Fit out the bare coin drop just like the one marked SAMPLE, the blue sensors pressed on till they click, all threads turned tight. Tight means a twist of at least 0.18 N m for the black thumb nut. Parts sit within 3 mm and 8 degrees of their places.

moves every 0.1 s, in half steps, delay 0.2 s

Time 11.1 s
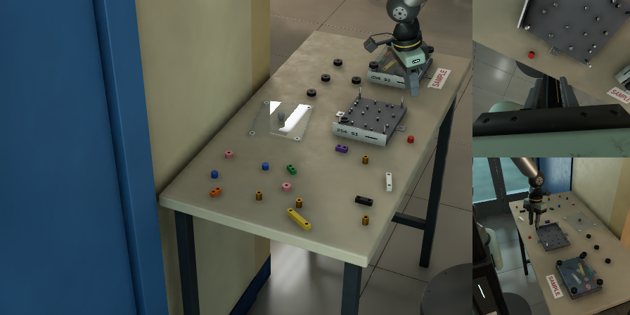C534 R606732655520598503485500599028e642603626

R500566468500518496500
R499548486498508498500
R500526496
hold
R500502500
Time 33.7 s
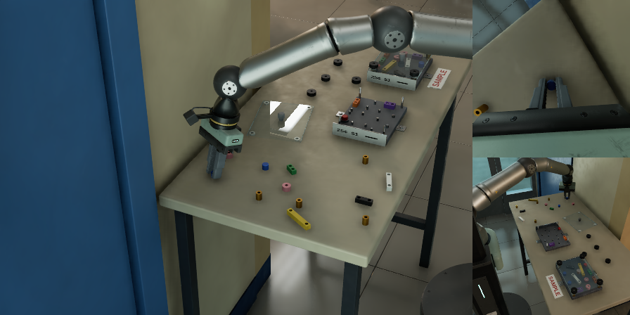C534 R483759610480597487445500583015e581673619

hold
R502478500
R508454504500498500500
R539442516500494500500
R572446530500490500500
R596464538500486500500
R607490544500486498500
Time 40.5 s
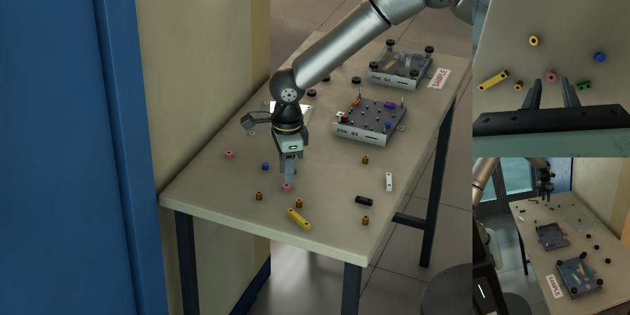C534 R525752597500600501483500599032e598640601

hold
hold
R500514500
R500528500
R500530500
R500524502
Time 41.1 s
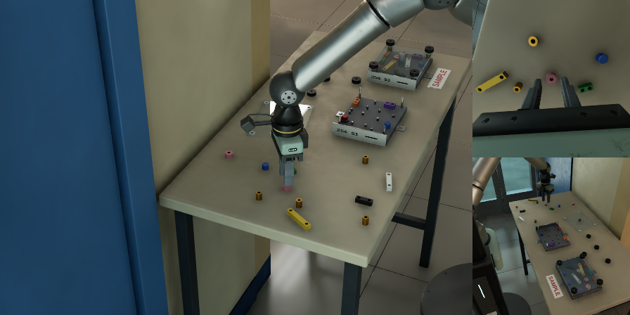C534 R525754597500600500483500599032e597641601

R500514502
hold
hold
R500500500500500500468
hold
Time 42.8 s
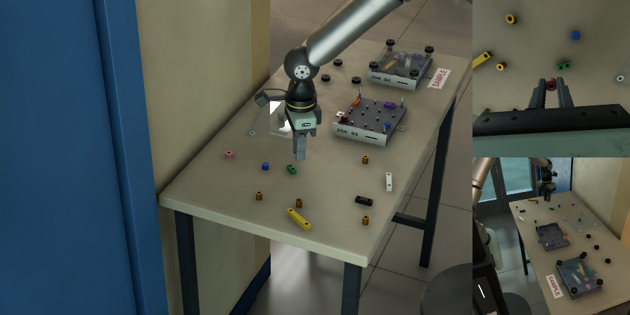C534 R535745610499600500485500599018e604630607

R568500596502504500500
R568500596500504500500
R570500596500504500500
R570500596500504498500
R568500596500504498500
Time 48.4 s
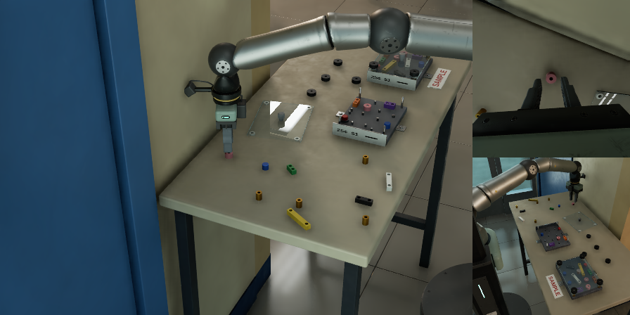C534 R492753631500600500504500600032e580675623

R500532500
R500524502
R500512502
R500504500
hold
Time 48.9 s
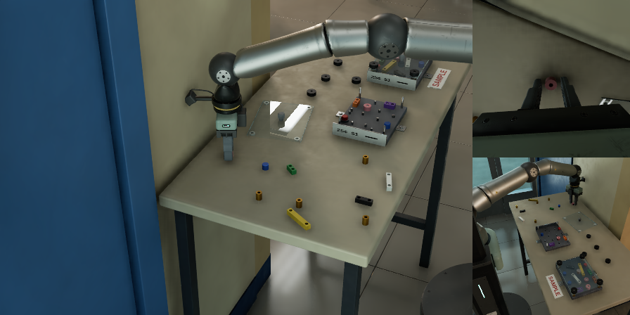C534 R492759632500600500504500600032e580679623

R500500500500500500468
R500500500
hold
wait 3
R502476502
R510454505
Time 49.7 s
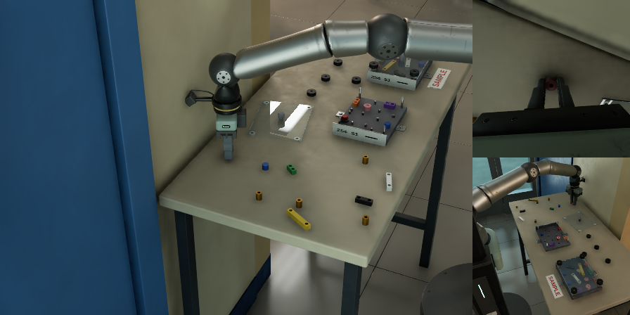C534 R492760631500600500504500600019e580679623

R535450520
R562460534
R583470543500498500500
R597486550500496498500
R606498558500496498500
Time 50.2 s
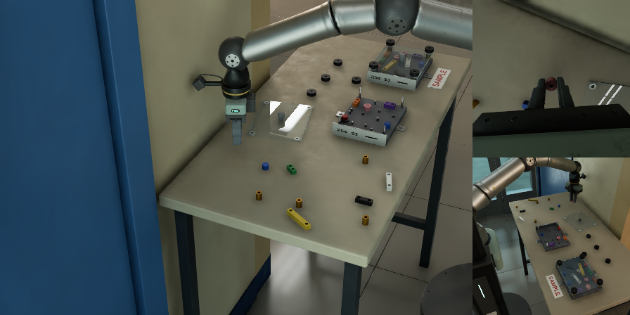C534 R500750636499600500504500600019e584661622

R610500560
R610500560500498498500
R610502560502496498500
R610502560502496498500
R610500558
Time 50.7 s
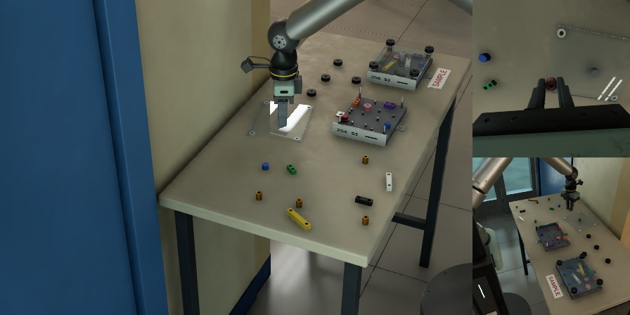C534 R526748650499600500501500600019e598636628

R608500560500498498500
R608500560500496498500
R608500558
R608500558500498500500
R601500556500496500500
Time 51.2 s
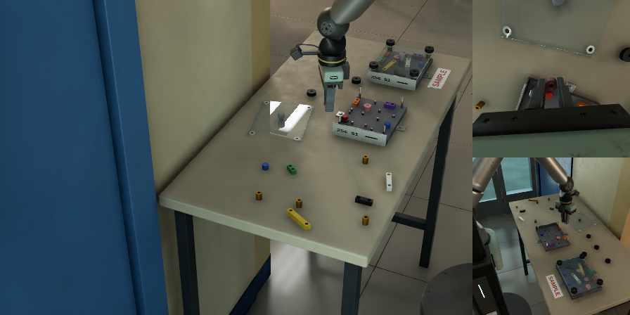C534 R559749668500600500497500600019e611622637

R593504551
R574510540
R548516525
R523514513
hold
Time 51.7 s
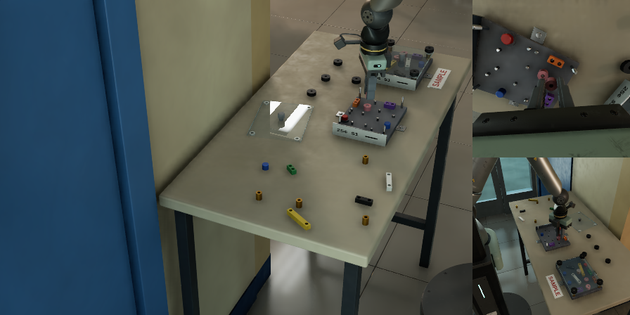C534 R586750682499600500495500600019e623616647

R500502500500498500500
hold
hold
R500506500
R500514500
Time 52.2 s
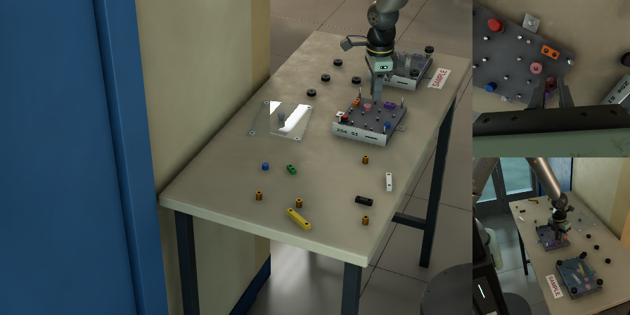C534 R589752684500600500494500600019e623616649

R500516500
R500514500
R500512500
R500512500
hold
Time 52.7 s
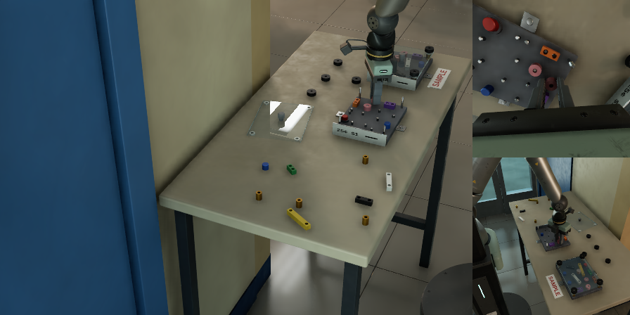C534 R589755684500600500494500600019e621618651

hold
R500502500500500500510
R500502500500500500506
hold
hold
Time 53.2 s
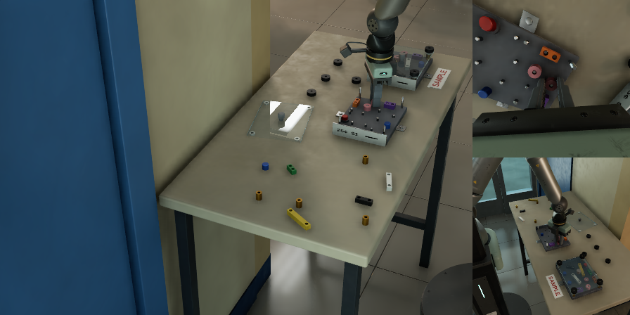C534 R589756684500600500494500600020e620619651

R500496500
R498476500
R492456494
R468448472
R441450447500502500503
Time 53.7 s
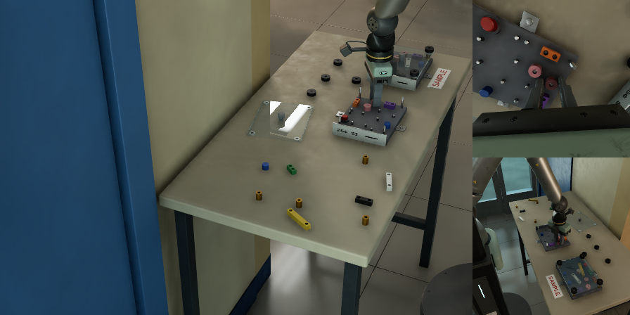C534 R589756684500600500494500600025e621618650

R424470430
R415490425
R411500423
R411502421
R411500421
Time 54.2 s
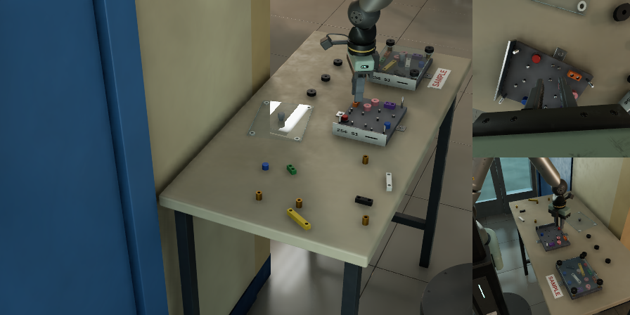C534 R572744669500600500495500600025e620615637

R411500423500502500500
R411500423
R411500421
R411500423
R411502423
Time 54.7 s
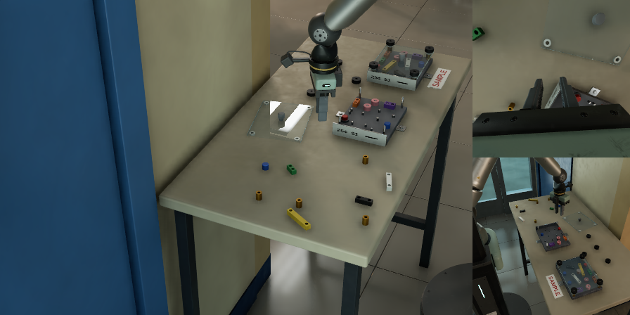C534 R547744647500600500496500600028e609623625

R413502423
R415504423498502500500
R426520434
R441536447500500502500
R464540470
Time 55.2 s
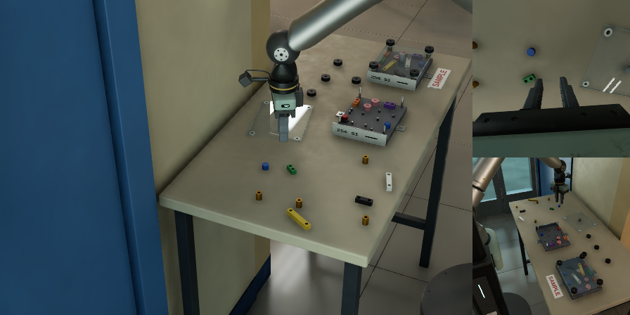C534 R523745625501600500497500600028e597637615

R485534489
R498520500
hold
R500500500
hold
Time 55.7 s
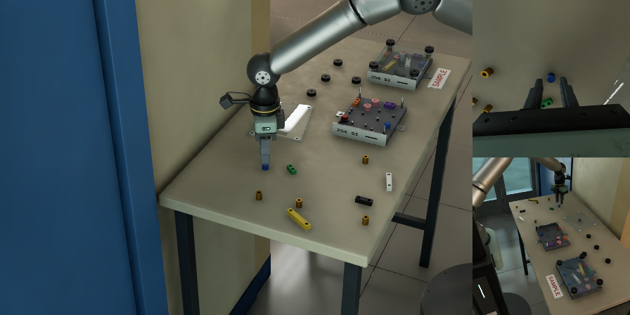C534 R514753618500600500497500600028e591648611

R500502500
R500514500
R500526500
R500528500
R500522500
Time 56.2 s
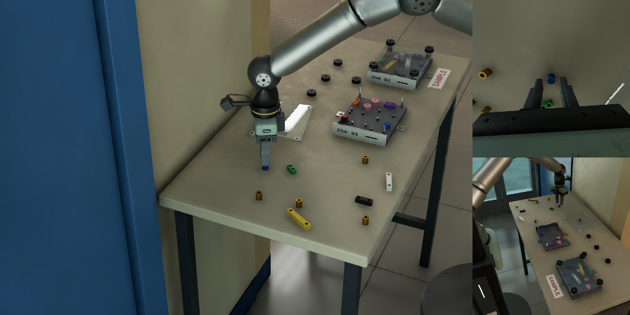C534 R514755618500600500497500600028e591648611

R500512500
hold
hold
R500500500500500500472
hold
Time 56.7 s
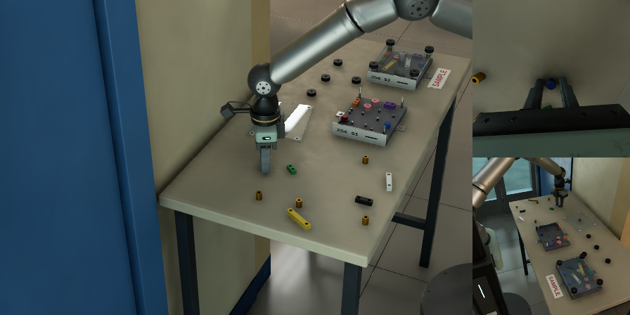C534 R514759618500600500497500600028e589651611

hold
hold
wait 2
R502476502
R510450507
R541440524
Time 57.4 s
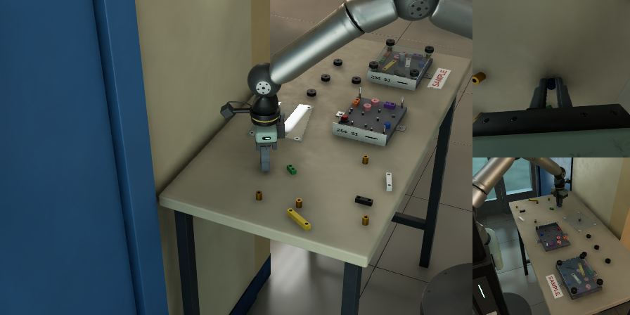C534 R514759618500600500497500600015e589651611

R575448544
R597468556e555420517
R606490562
R608500564
R610500566500498498500
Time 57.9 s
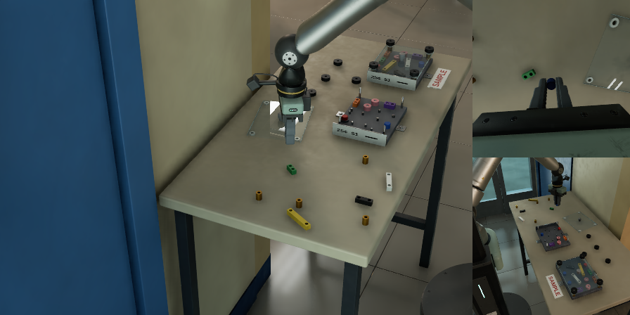C534 R529747627499600500497500600015e600633614

R610500564
R610500564
R610500564
R610500564
R608500564500498498500
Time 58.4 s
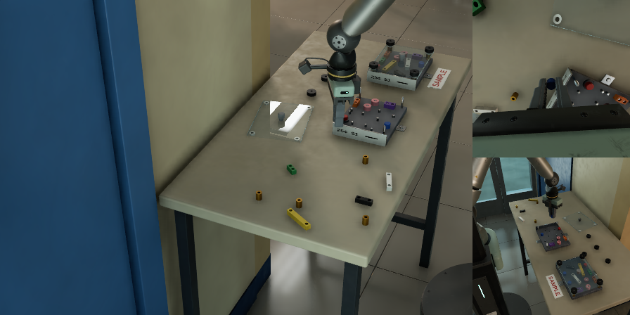C534 R563747646499600500496500600015e614619624

R608500562
R602506558
R587512551
R556520535
R529526516
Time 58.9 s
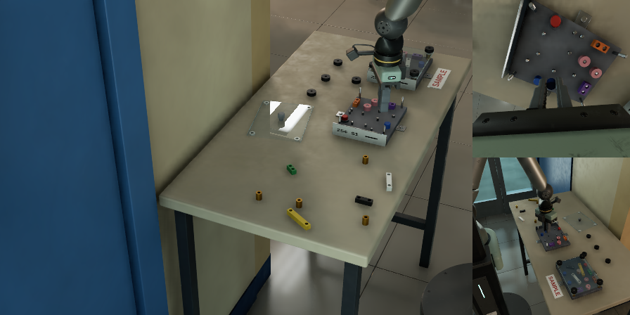C534 R592748663500600499495501600015e627611636

R510518505
hold
R500500500
hold
R500502500
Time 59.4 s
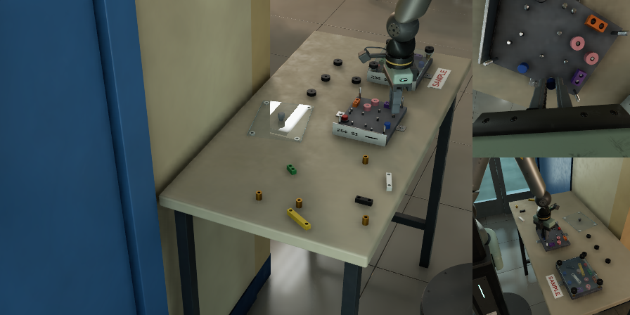C534 R598752667500600500495500600015e627611641

R500508500
R500516500
R500518500
R500516500
R500514500
R500512500
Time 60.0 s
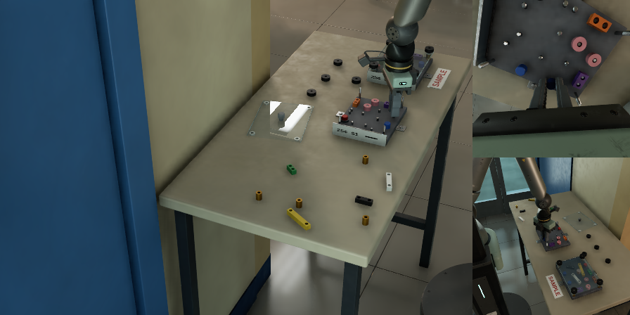C534 R598755667500600500495500600015e625613643

R500514500
R500516500
hold
hold
R500510500
R500502500
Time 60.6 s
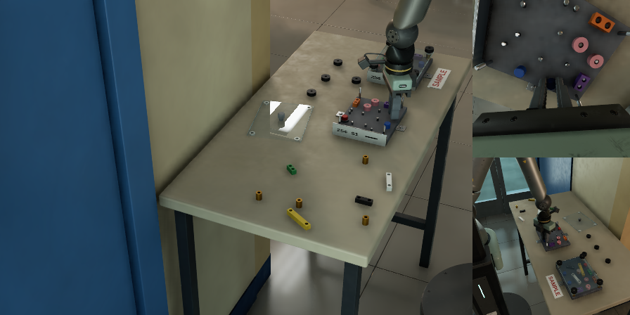C534 R598756667500600500495500600015e624614644

R500498500
R500496500
hold
hold
R500496500500498500510
R500496500500498500506
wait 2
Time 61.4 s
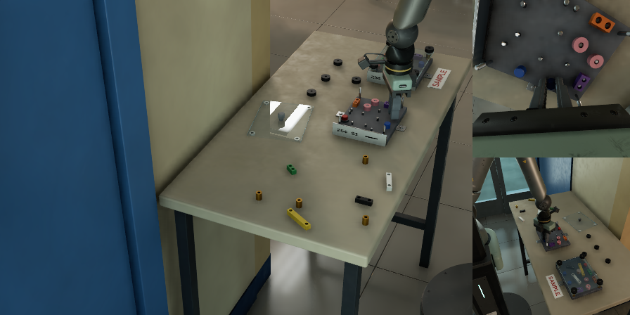C534 R598756667500600500494500600025e624614643

R500488500
R500468498
R497452478500490500500
R491446446500470500500
R483458419500450500503
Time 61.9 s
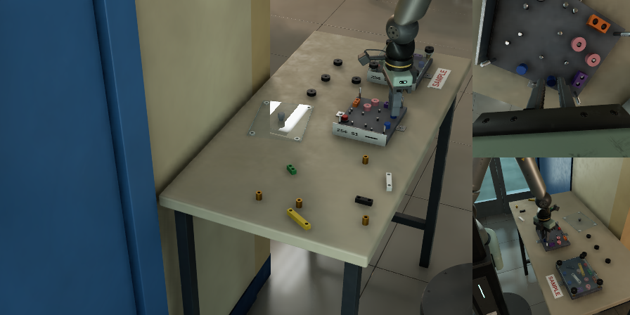C534 R598753667500600500494500600021e627611641

R478480399500440500500
R476496391500436500500
R477500389500434500500
R477500389500434500500
R477500387500434500500
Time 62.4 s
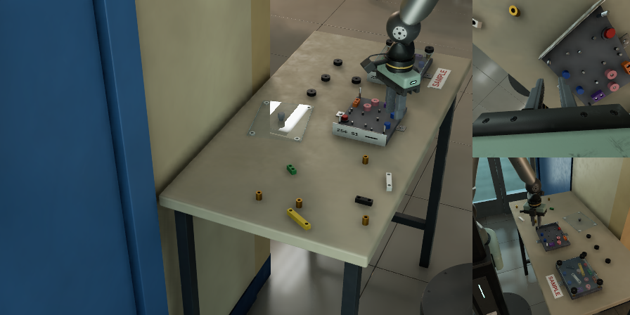C534 R593743644500600500449500586024e635606629

R475502387498434500500
R475504389498436500500
R480516401500442500500
R485536421500454500500
R489546449498470500500
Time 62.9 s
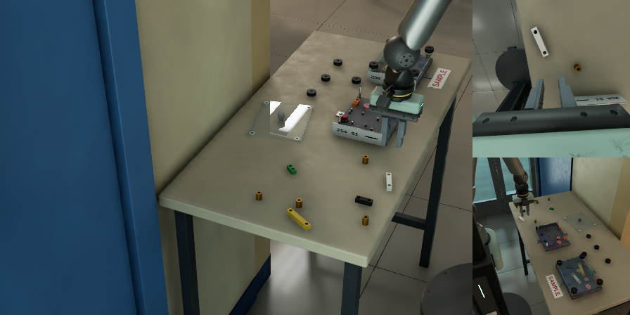C534 R587743612500600500408500538024e633607619

R495540478498486500500
R500526494
hold
R500502500
hold
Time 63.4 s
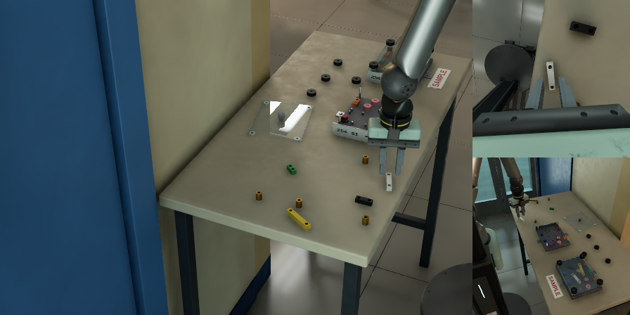C534 R584753600500600500401500514024e622613613

hold
R500514500
R500528500
R500530500
R500524500
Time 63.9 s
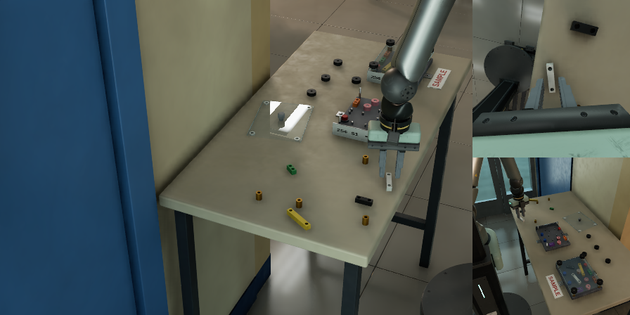C534 R584755600500600500401500514024e621614612

R500514500
hold
hold
R500500500500498502476
hold
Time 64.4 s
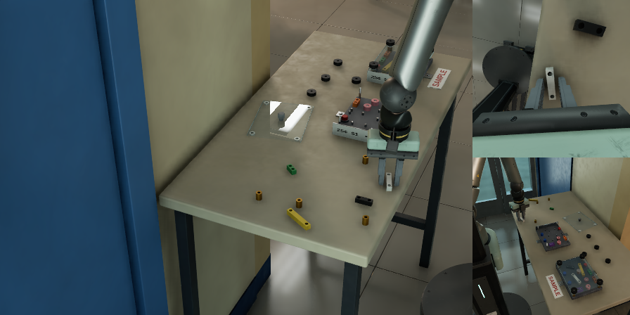C534 R584760600500600500401500514024e617618611

R500500500500500500500
hold
hold
hold
R500478502
R500456508
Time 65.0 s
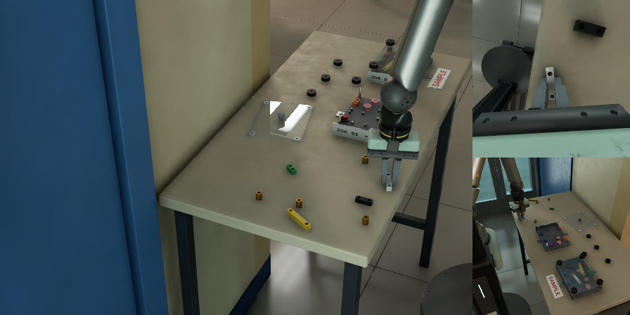C534 R584760600500600500401500514011e617617611

R502438532500502500500
R503434558500504500500
R507456586500504498500
R508484604500504498500
R507498612500506500500
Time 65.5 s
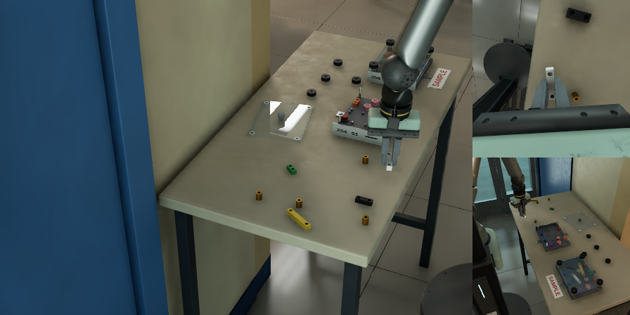C534 R585747607499600500401499515011e628610618

R507500612502506500500
R507500612502506500500
R507500614500506500500
R507500614500506500500
R506502610502506500500
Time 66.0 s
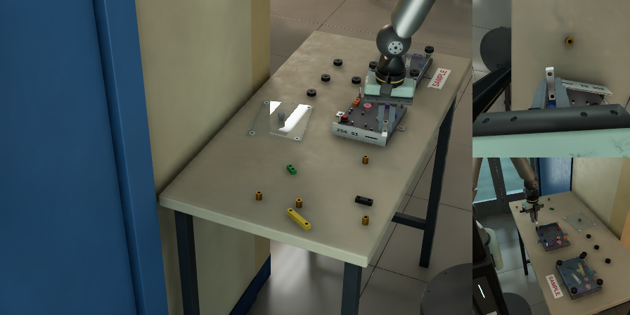C534 R587745637500600500402500520011e631608633

R508514596502504500500
R505524578500504500500
R503530548
R501530520
R500518504
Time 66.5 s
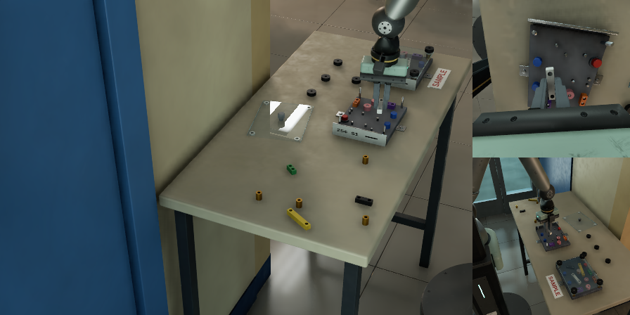C534 R589748665500600500403500525011e630611648

hold
R500500500
hold
hold
R500508500
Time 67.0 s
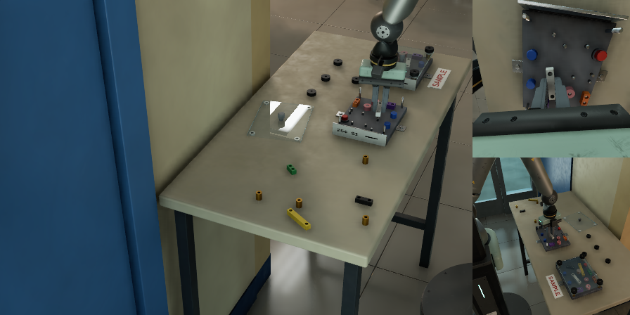C534 R589752668500600500403500525011e627614650

R500518500
R500520500
R500516500
R500510500
hold
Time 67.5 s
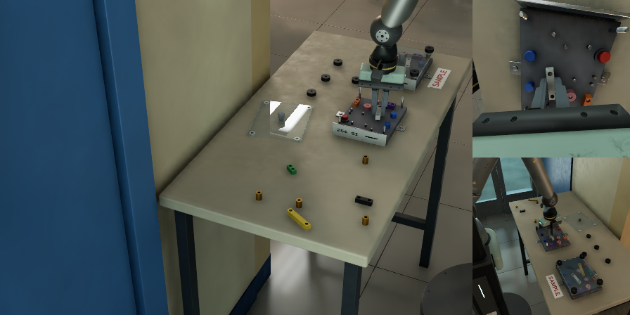C534 R589755668500600500403500525011e625616651

hold
R500502500500500500510
R500502500500500500506
hold
hold
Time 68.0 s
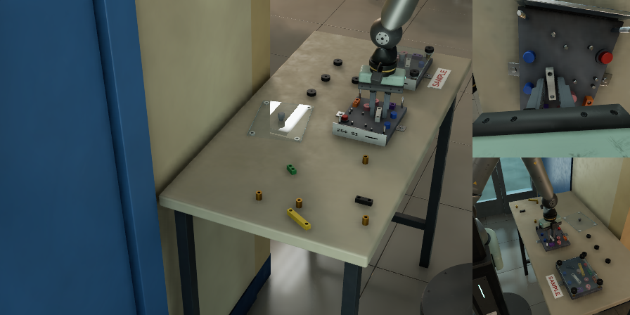C534 R589757668500600500403500525019e624616652

R500486498
R498462498
R479448481500494500500
R447450453500482500500
R422466430500474500507
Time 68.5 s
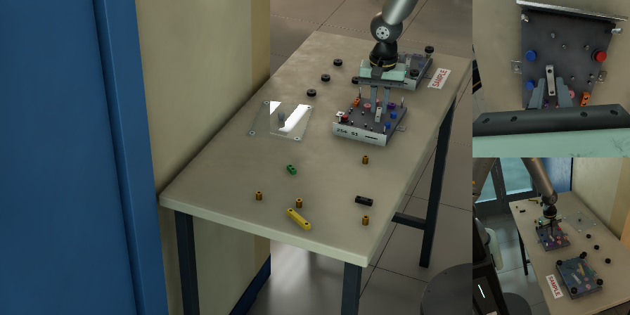C534 R589753668500600500403500525017e627614650

R413486419500472500500
R409498417500470500500
R407500415500470500500
R407500415500470500500
R407500415500470500500
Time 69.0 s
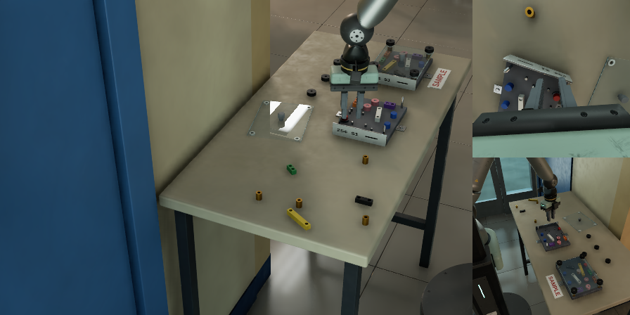C534 R565745647500600500400500499024e622614641

R407500417500470502500
R407502417500470502500
R413510421500472500500
R422522428498476500500
R445532449498482502500
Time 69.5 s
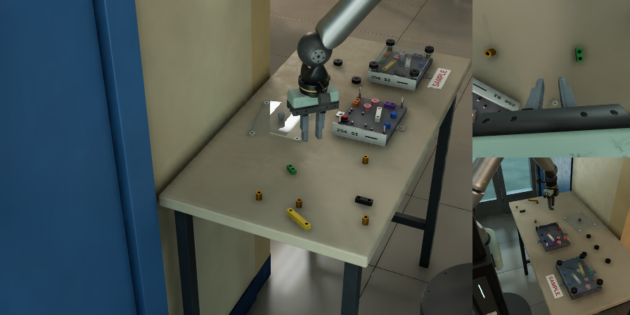C534 R539745623500600501405501470024e608625632

R473538476500490502500
R492530492
R498514500
R500502502
hold
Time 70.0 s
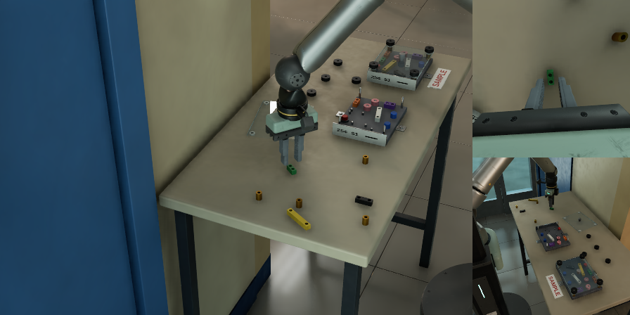C534 R529753614500600500409500459024e597636628

hold
R500514500
R502528500
R500530500
R500524500
R500514500
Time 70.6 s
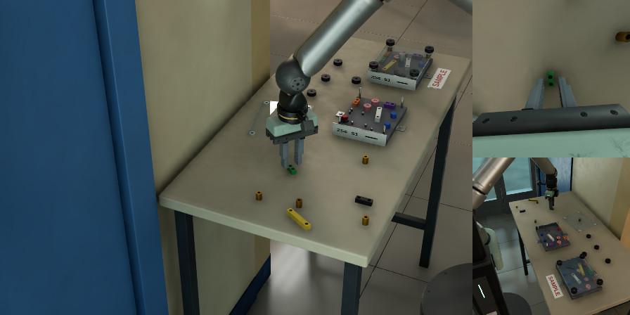C534 R529756614500600500409500460024e596638628

hold
hold
R500500500500500500476
hold
hold
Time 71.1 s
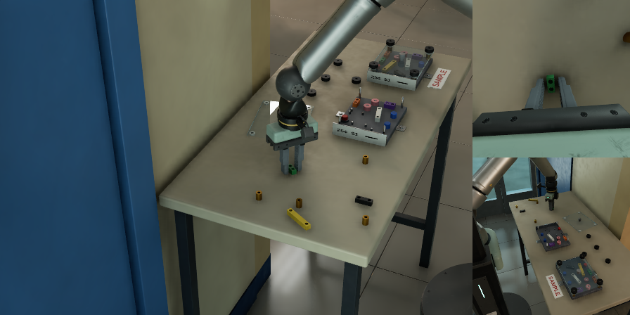C534 R529760614500600500409500460024e595640628

hold
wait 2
R500478500
R504452506500504500500
R522436529500512500500
R539434556500522500500
